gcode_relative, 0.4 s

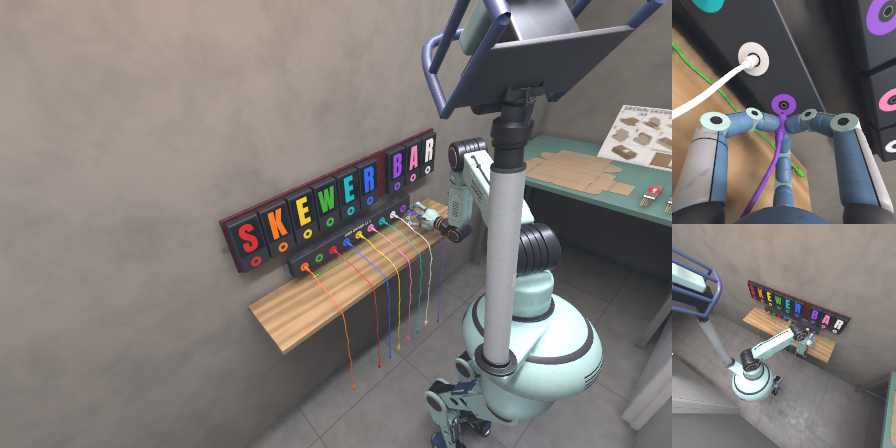R 541 -254 867, 100 -2 -6, 1 -87 50, 6, tips 0 -14 132, 8 4 132, -9 4 132. Base. Camera -244 711 1661, 68 -47 -56, -62 -78 -10

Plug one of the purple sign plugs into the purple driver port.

G91 G1 X0.0 Y0.0 Z0.0 A0.0 B0.0 C0.0 S6.5
